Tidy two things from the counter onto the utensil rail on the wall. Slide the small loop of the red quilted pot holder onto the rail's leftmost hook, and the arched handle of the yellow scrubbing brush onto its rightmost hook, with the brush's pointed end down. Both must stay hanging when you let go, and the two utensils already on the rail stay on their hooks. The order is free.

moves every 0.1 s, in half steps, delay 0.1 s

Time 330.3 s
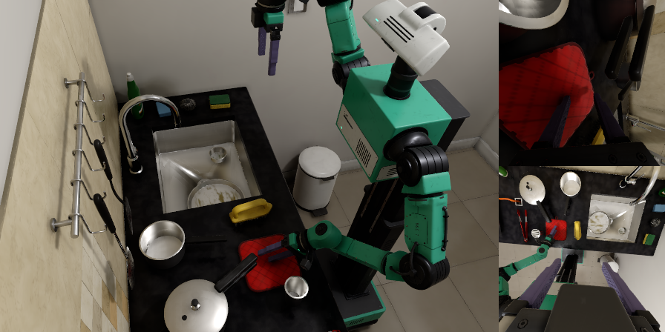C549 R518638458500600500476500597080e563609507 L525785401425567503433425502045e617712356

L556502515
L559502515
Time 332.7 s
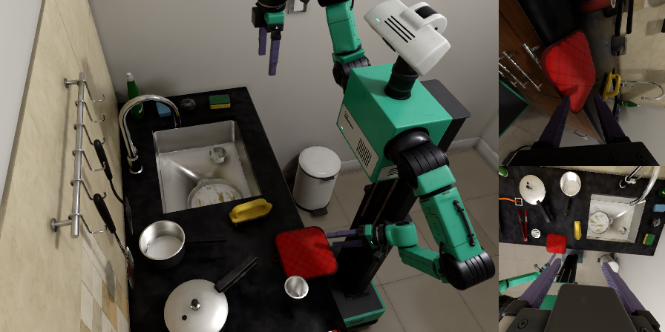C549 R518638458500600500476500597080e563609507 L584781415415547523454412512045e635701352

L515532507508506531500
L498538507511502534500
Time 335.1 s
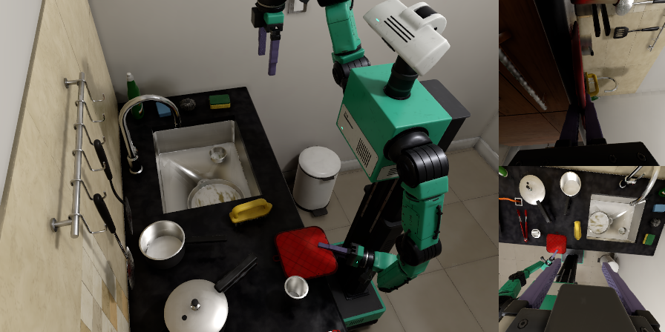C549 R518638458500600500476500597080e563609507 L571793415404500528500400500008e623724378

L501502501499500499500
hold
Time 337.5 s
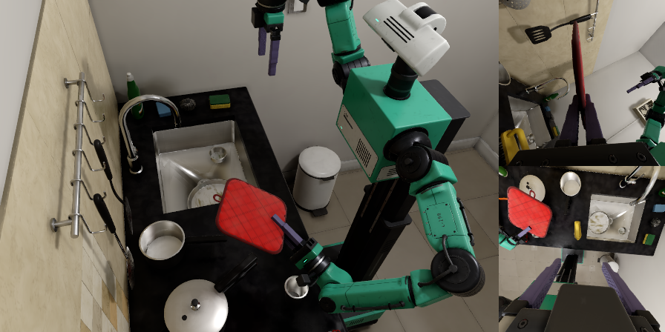C549 R518638458500600500476500597080e563609508 L520708388429469563543410503008e615678337

L439430445506482503500
L439430442504480502500
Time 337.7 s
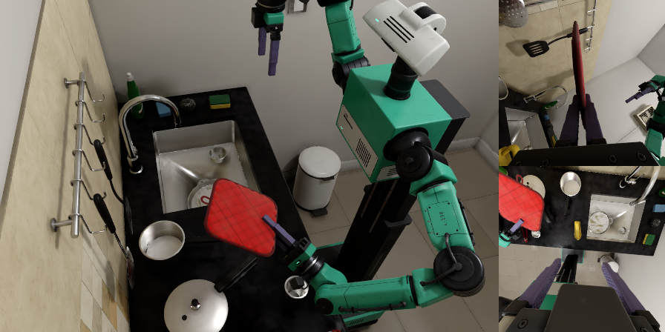C549 R518638458500600500476500597080e563609508 L513700381426467558543410504008e615676336

L439432439504476502500
L439434436506472500500
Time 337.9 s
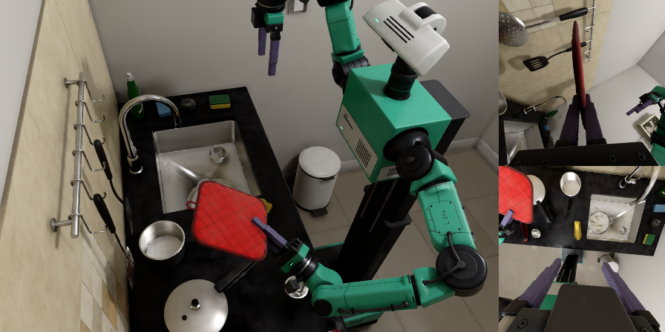C549 R518638458500600500476500597080e563609508 L506692374421466551543410506008e615675336

L439438436507472499500
L446446441507472499500
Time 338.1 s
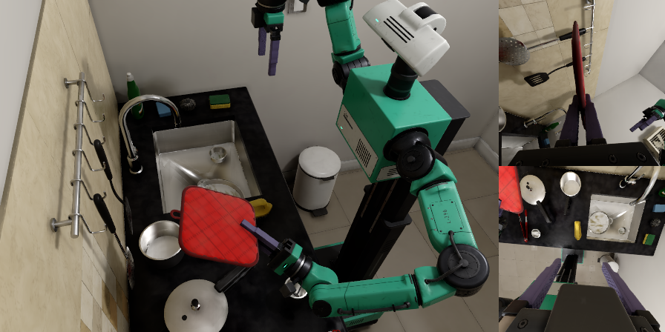C549 R518638458500600500476500597080e563609508 L499686367416465542542410508008e614675336

L456454451506476500500
L470468465504482499500
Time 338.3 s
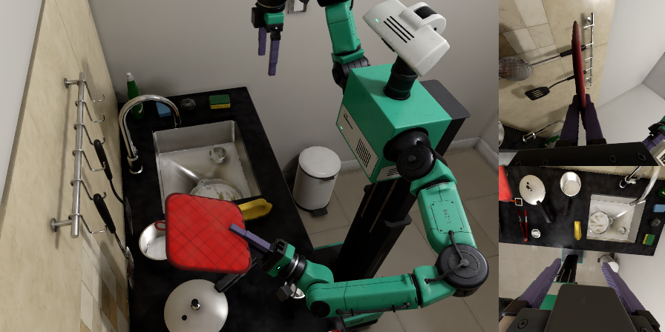C549 R518638458500600500476500597080e563609508 L493680361413464533541409510008e613675336

L481480480503488500500
L492488491501494501500
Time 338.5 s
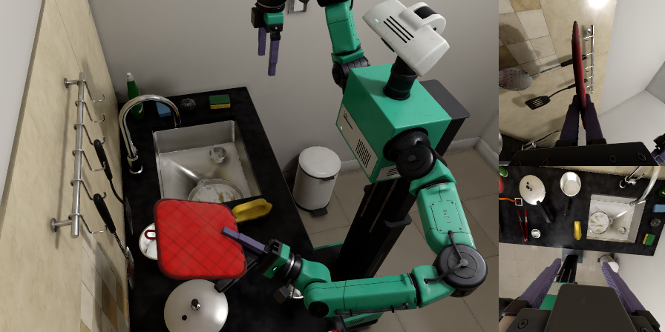C549 R518638458500600500476500597080e563609508 L491678358411464528540409510008e612675336

L499494499
L501496501500498500500
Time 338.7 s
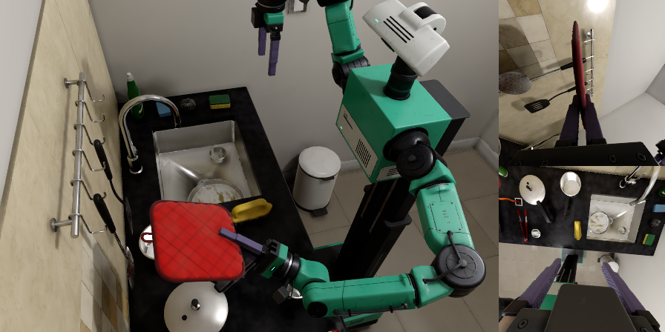C549 R518638458500600500476500597080e563609508 L490678357411464527540409510008e612675336

hold
hold
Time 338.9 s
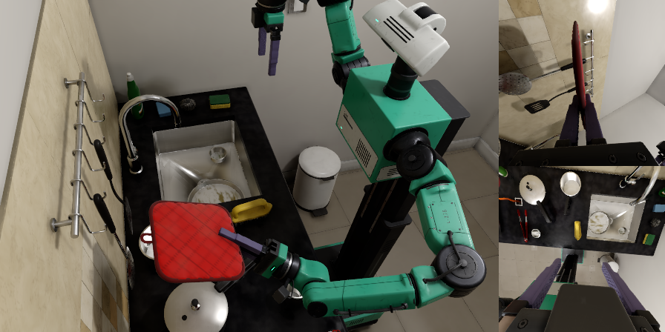C549 R518638458500600500476500597080e563609508 L490678357411464527540409511008e612675336

hold
hold
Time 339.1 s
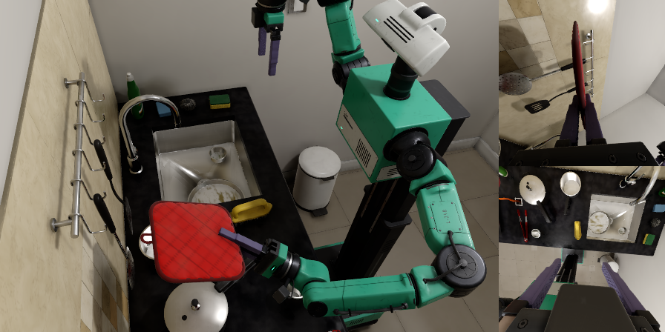C549 R518638458500600500476500597080e563609508 L490678357411464527540409511008e612675336

L503496506
hold
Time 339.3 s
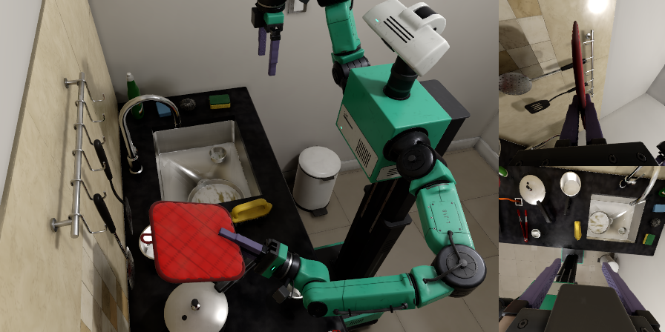C549 R518638458500600500476500597080e563609508 L490678358411464527540409511008e612675336

hold
hold
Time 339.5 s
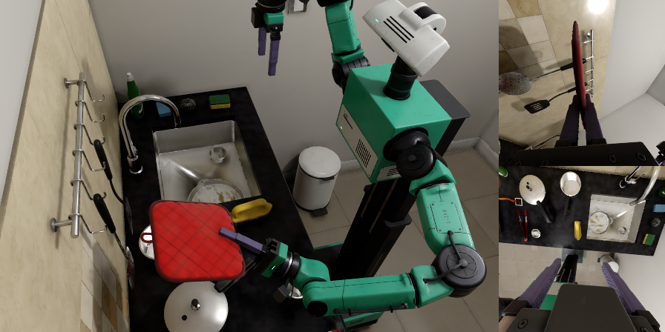C549 R518638458500600500476500597080e563609508 L490678358411464527540409511008e612675336

L494476500499500501500
L484452498498500504500
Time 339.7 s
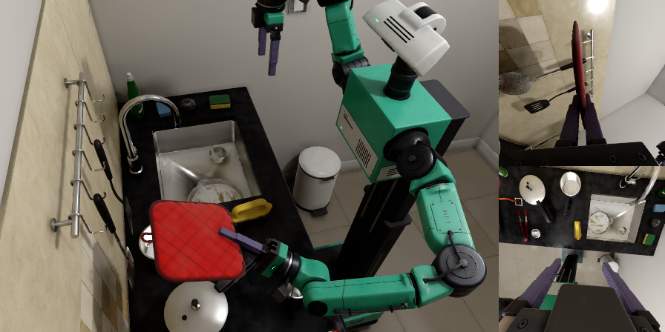C549 R518638458500600500476500597080e563609508 L490676357411464527540409511008e612675336

L479438495497500506500
L475430494498500507500
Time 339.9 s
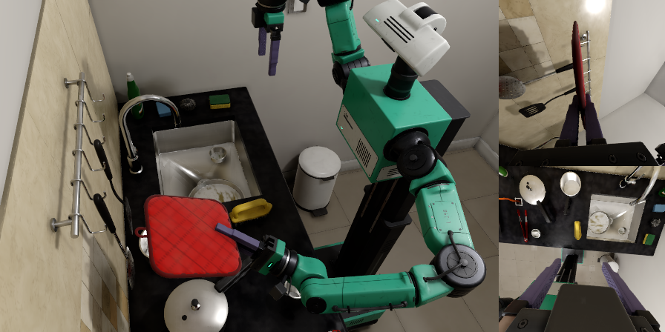C549 R518638458500600500476500597080e563609508 L487669357412462527542410511008e610675336

L472438494
L470452492498500504500
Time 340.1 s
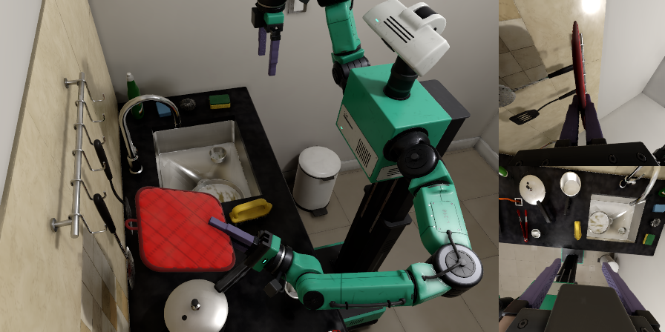C549 R518638458500600500476500597080e563609508 L484662356412460528544411511008e608675336

L468474492
L466492494
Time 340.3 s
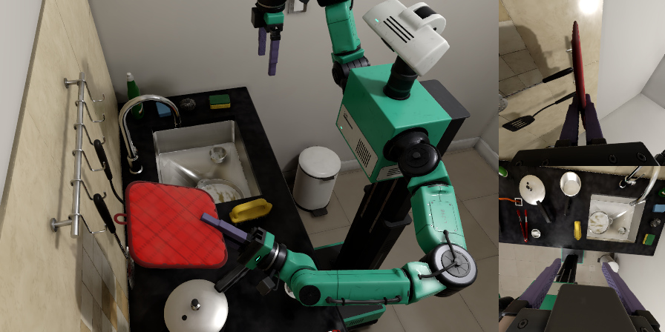C549 R518638458500600500476500597080e563609508 L480659354413459528545412512008e604675336

L473506495500500503500
L480512497498500504500
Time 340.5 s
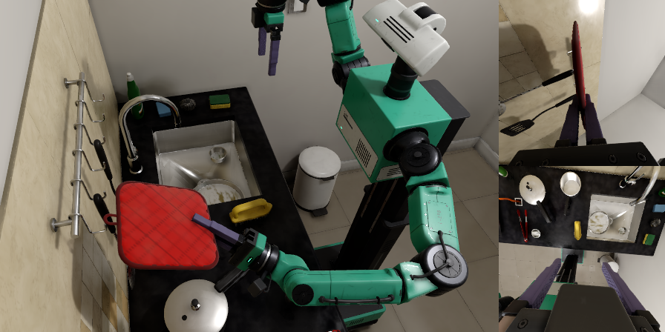C549 R518638458500600500476500597080e563609508 L476660354413459528546412512008e601676337

L490518498497500506500
L496520501498500507500
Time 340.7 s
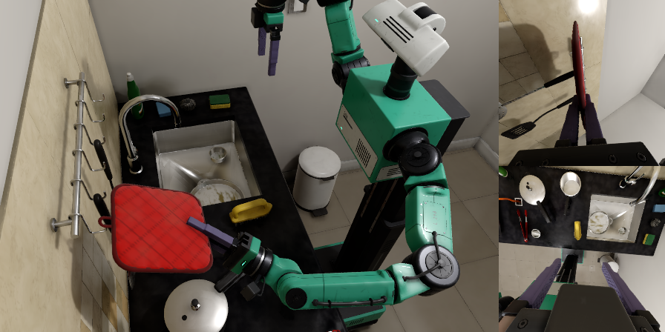C549 R518638458500600500476500597080e563609508 L475662353414457529548413513008e599678338

L497524503498498510500
L496524501497498511500
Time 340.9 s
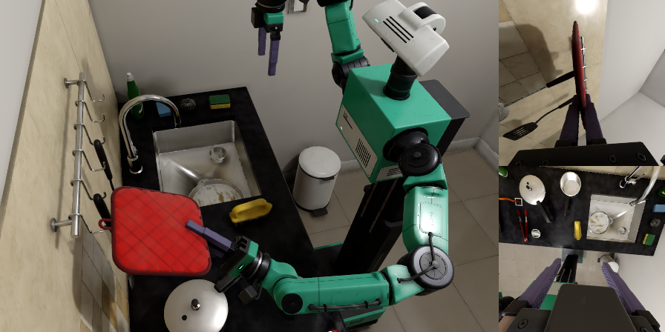C549 R518638458500600500476500597080e563609508 L474665353416454529551415513008e597680339

L490528498495500515500
L484532498497500520500
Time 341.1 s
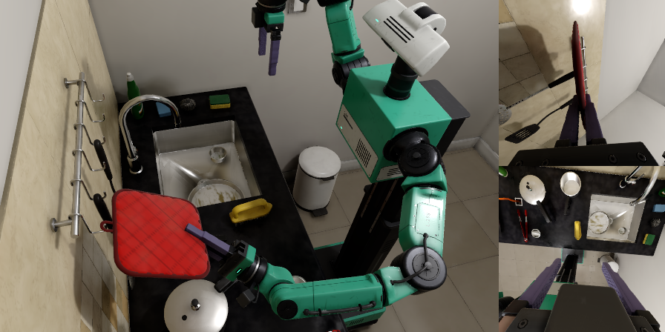C549 R518638458500600500476500597080e563609508 L473668352418450530555418515008e593683340

L486530500497500517500
L492522500495500513500
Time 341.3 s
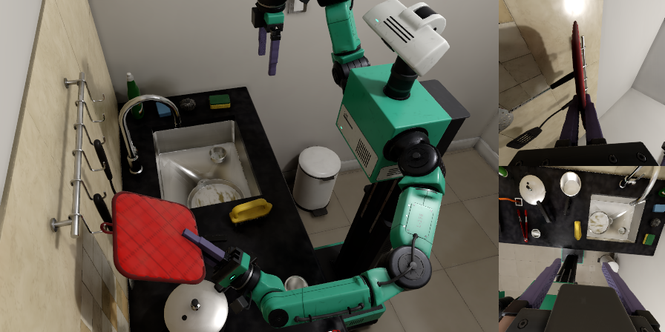C549 R518638458500600500476500597080e563609508 L471672352422445530561422516008e588687343

L499508501
hold
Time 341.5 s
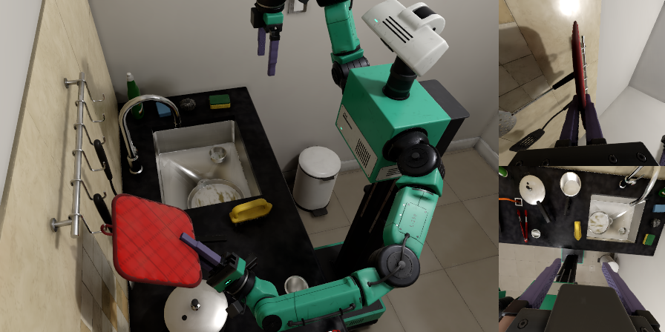C549 R517638457500600500476500597080e563609508 L470673352424443531563424517008e586688345

L504498504500500500500
hold
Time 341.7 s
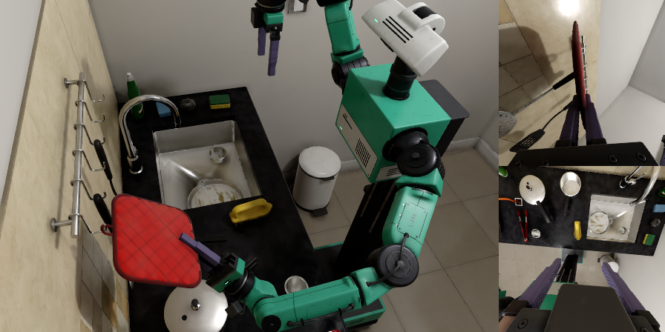C549 R518638458500600500476500597080e563609508 L470673352424443531563424517008e585688345

hold
L506498503500500500540
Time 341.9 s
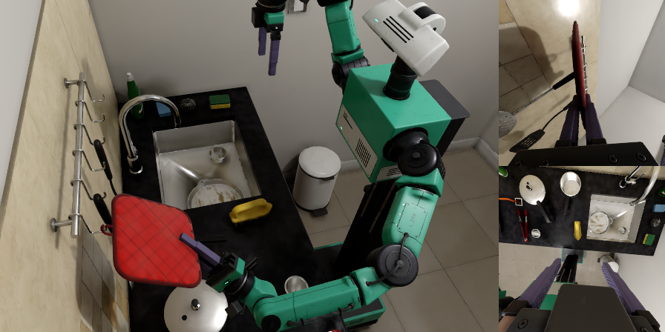C549 R518638458500600500476500597080e563609508 L470673352424443531563424516008e585688345

L506498503500500500540
L506498503500500500540
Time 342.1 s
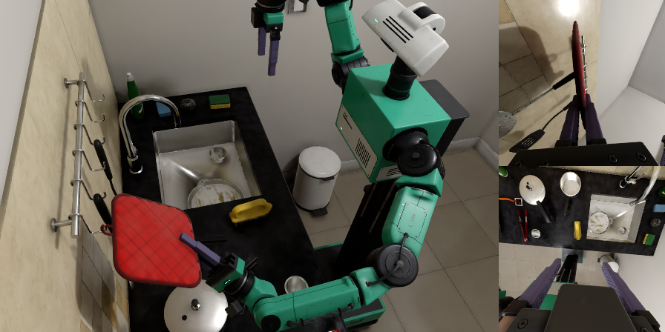C549 R518638458500600500476500597080e563609508 L470673352424443531563424516029e586688345

L506496503500500500540
L503496503500500500532
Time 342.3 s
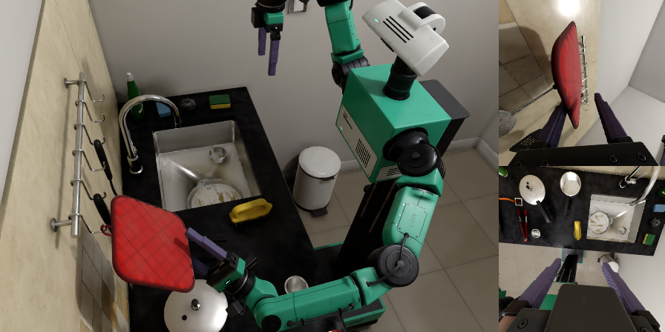C549 R518638458500600500476500597080e563609508 L471673352424443531563424516057e586688345

hold
hold
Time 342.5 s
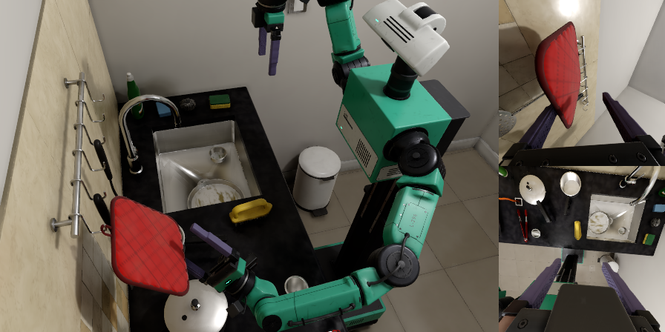C549 R518638458500600500476500597080e563609508 L470673352424443531563424516080e586688345

hold
L501500501
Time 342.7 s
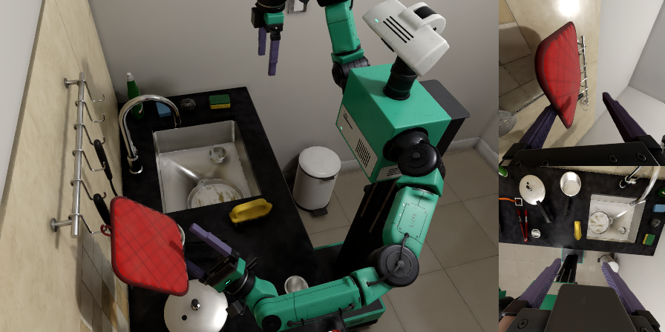C549 R518638458500600500476500597080e563609508 L470673352424443531563424516080e586688345

L492510497502498493500
L476522492506498486500
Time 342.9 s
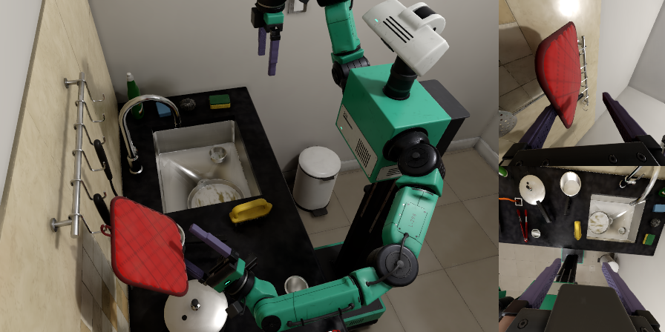C549 R518638458500600500476500597080e563609508 L469675351422444530562423516080e585688345

L465532487509496480500e477490508
L459538484508494476500e474486508
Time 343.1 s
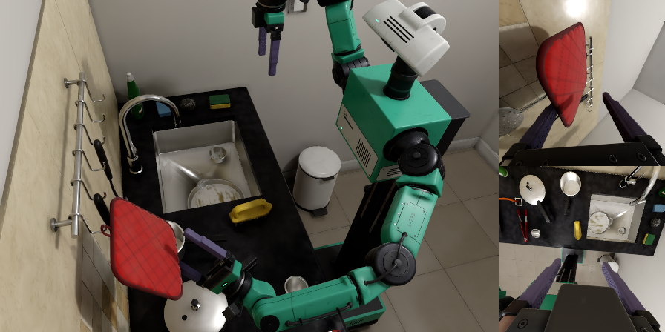C549 R518638458500600500476500597080e563609508 L465678350418449527556418514080e583687346

L454538483509494472500e474482508
L454536483511494471500e473482509
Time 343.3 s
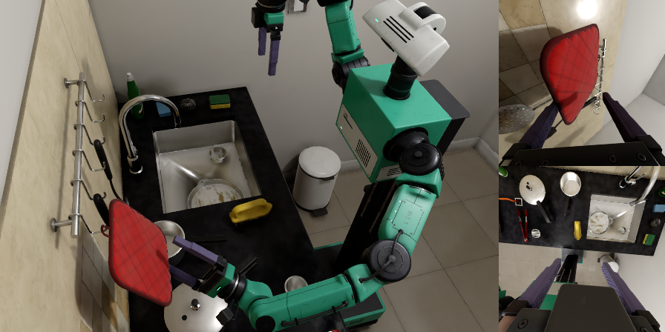C549 R518638458500600500476500597080e563609508 L460683347413457524547412512080e580685347

L465536487509494475500e479488509
L482536493506494480500
